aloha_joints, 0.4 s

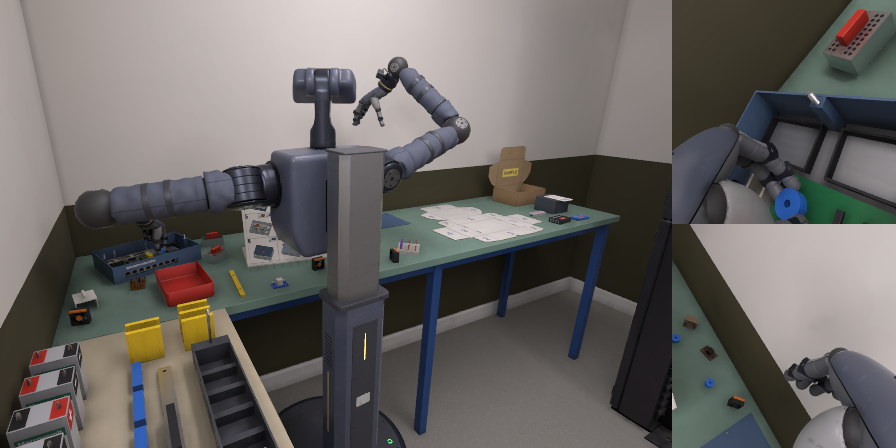R joints 13 109 36 101 123 -93 3, 358 -380 462, 0 0 -100, 91 42 0, 96, tips 15 -12 123, 21 106 124, 4 106 125, -13 107 122, -28 104 102. L joints 67 79 -81 101 84 -41 -2, 524 388 38, -1 0 -100, -91 41 1, 18, tips 16 -30 124, 24 -63 125, 7 -63 125, -10 -40 59, -21 -39 54. Torso joints 690. Base. Camera -876 536 547, 81 -51 -31, -53 -85 1
[1.173, 1.372, -1.408, 1.767, 1.468, -0.724, -0.028, 0.19, 0.016, -0.030, 0.124, 0.024, -0.063, 0.125, 0.007, -0.063, 0.125, -0.010, -0.040, 0.059, -0.021, -0.039, 0.054, 0.221, 1.900, 0.627, 1.765, 2.154, -1.627, 0.053, 1.00, 0.015, -0.012, 0.123, 0.021, 0.106, 0.124, 0.004, 0.106, 0.125, -0.013, 0.107, 0.122, -0.028, 0.104, 0.102, 0.690, 0.000, 0.000, 0.000]

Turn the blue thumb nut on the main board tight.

[1.165, 1.258, -1.337, 1.484, 2.010, -1.005, -1.023, 0.03, 0.018, -0.057, 0.113, 0.021, -0.047, 0.120, 0.006, -0.049, 0.119, -0.010, -0.040, 0.058, -0.021, -0.040, 0.052, 0.220, 1.901, 0.627, 1.763, 2.154, -1.627, 0.052, 1.00, 0.015, -0.012, 0.123, 0.021, 0.106, 0.124, 0.004, 0.106, 0.125, -0.013, 0.107, 0.122, -0.028, 0.104, 0.102, 0.689, 0.000, 0.000, 0.000]
